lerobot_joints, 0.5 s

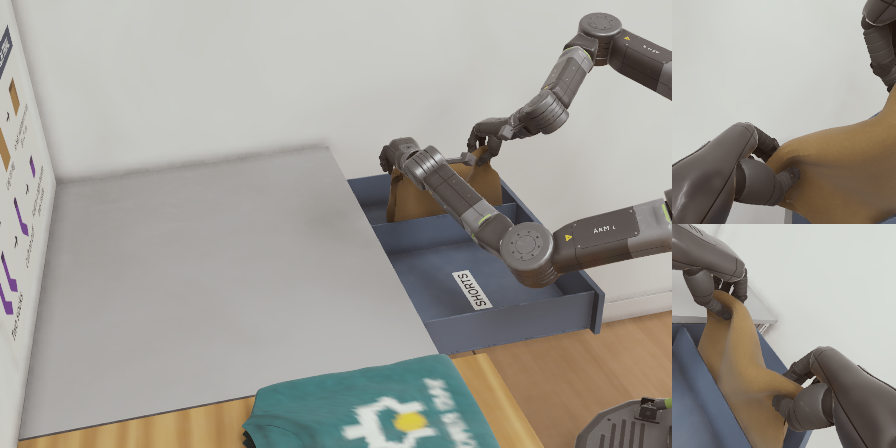R joints 114 33 -108 117 47 -95 111, 547 -152 905, 26 -13 -96, 86 -42 29, 3, tips 18 45 122, 20 63 127, 5 61 126, -13 54 122, -28 54 109. L joints 75 12 -54 62 81 -36 -28, 702 -66 901, 33 -46 -82, -48 67 -57, 0, tips 26 -45 122, 21 -61 126, 5 -53 124, -13 -50 122, -28 -53 109. Torso joints 190. Base. Camera 196 1548 1746, 34 -80 -50, -93 -36 -5
{"right_j1.pos": 114.2, "right_j2.pos": 32.6, "right_j3.pos": -107.7, "right_j4.pos": 116.6, "right_j5.pos": 46.9, "right_j6.pos": -95.3, "right_j7.pos": 111.5, "right_grip.pos": 3, "right_thumb_x.pos": 17.8, "right_thumb_y.pos": 44.5, "right_thumb_z.pos": 122.3, "right_index_x.pos": 20.3, "right_index_y.pos": 63.1, "right_index_z.pos": 126.9, "right_middle_x.pos": 4.9, "right_middle_y.pos": 61.0, "right_middle_z.pos": 126.1, "right_ring_x.pos": -12.5, "right_ring_y.pos": 54.2, "right_ring_z.pos": 122.3, "right_little_x.pos": -27.6, "right_little_y.pos": 54.4, "right_little_z.pos": 109.3, "left_j1.pos": 75.2, "left_j2.pos": 11.9, "left_j3.pos": -54.0, "left_j4.pos": 62.3, "left_j5.pos": 81.1, "left_j6.pos": -35.7, "left_j7.pos": -27.7, "left_grip.pos": 0, "left_thumb_x.pos": 26.0, "left_thumb_y.pos": -45.2, "left_thumb_z.pos": 121.8, "left_index_x.pos": 20.9, "left_index_y.pos": -60.9, "left_index_z.pos": 126.3, "left_middle_x.pos": 5.2, "left_middle_y.pos": -53.1, "left_middle_z.pos": 124.4, "left_ring_x.pos": -12.9, "left_ring_y.pos": -50.0, "left_ring_z.pos": 122.1, "left_little_x.pos": -27.9, "left_little_y.pos": -52.5, "left_little_z.pos": 109.2, "t1.pos": 190.4, "forward.pos": 0.0, "left.pos": 0.0, "turn_left.pos": 0.0}

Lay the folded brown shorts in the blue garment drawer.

{"right_j1.pos": 112.7, "right_j2.pos": 25.7, "right_j3.pos": -107.4, "right_j4.pos": 118.1, "right_j5.pos": 48.3, "right_j6.pos": -100.5, "right_j7.pos": 118.4, "right_grip.pos": 0, "right_thumb_x.pos": 22.3, "right_thumb_y.pos": 81.7, "right_thumb_z.pos": 98.2, "right_index_x.pos": 19.7, "right_index_y.pos": 31.3, "right_index_z.pos": 112.6, "right_middle_x.pos": 4.8, "right_middle_y.pos": 46.6, "right_middle_z.pos": 118.6, "right_ring_x.pos": -12.2, "right_ring_y.pos": 52.3, "right_ring_z.pos": 121.6, "right_little_x.pos": -27.5, "right_little_y.pos": 54.3, "right_little_z.pos": 109.3, "left_j1.pos": 72.3, "left_j2.pos": 20.8, "left_j3.pos": -56.4, "left_j4.pos": 74.8, "left_j5.pos": 75.5, "left_j6.pos": -34.7, "left_j7.pos": -17.1, "left_grip.pos": 0, "left_thumb_x.pos": 22.1, "left_thumb_y.pos": -80.9, "left_thumb_z.pos": 98.0, "left_index_x.pos": 19.1, "left_index_y.pos": -31.3, "left_index_z.pos": 112.3, "left_middle_x.pos": 5.1, "left_middle_y.pos": -42.3, "left_middle_z.pos": 118.4, "left_ring_x.pos": -12.9, "left_ring_y.pos": -49.9, "left_ring_z.pos": 122.0, "left_little_x.pos": -28.0, "left_little_y.pos": -52.9, "left_little_z.pos": 109.2, "t1.pos": 188.8, "forward.pos": 0.0, "left.pos": 0.0, "turn_left.pos": 0.0}
